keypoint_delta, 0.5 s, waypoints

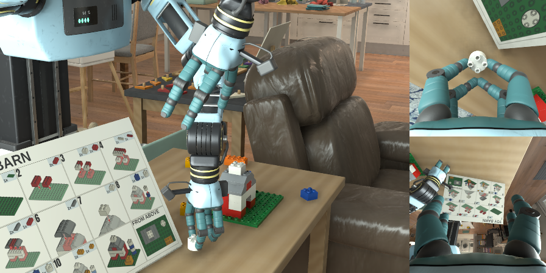R -10 246 938, -35 92 17, -43 1 -90, 112, tips 19 -66 131, 19 66 131, -19 66 131, -19 -66 131. L 5 591 1156, 0 100 0, -31 0 95, 24, tips 19 20 130, 19 -21 130, -19 -5 126, -19 5 126. Base. Camera 626, 0 30 95, 100 -1 0

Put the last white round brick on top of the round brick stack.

R501500500499500501499500501m500500500r500500500 L530400560505500486495500514t500477491i500533484m500517490r500483490 B500500500
